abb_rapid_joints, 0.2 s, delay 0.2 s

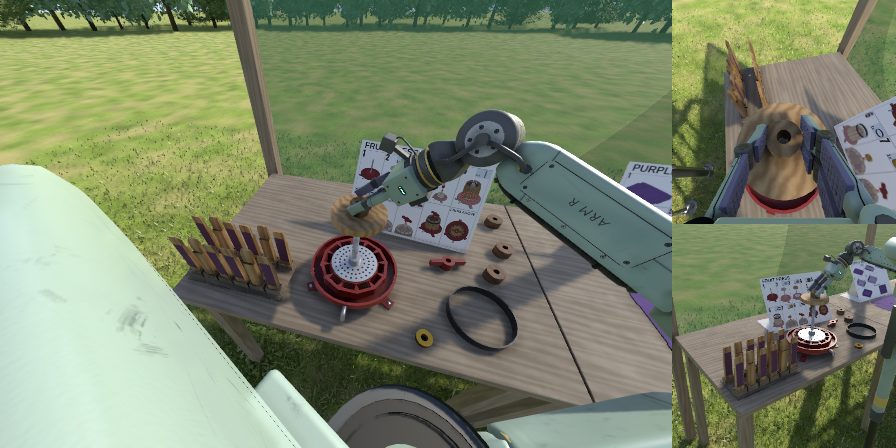R joints 51 99 -64 123 -50 64 -23, 551 245 1050, -11 70 -71, 99 16 0, 40. Torso joints 617. Base. Camera 220 51 1350, 56 45 -69, 62 -78 0
MoveAbsJ [50.8,99.5,-63.5,122.8,-50.2,64.2,-22.8], vmax, fine, tool0;
g_MoveTo 40.3;
Set_torso [616.9];
Set_base [0.0,0.0,0.0];

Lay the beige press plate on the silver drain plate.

MoveAbsJ [52.5,94.5,-72.9,128.3,-58.3,58.7,-24.6], vmax, fine, tool0;
g_MoveTo 35.7;
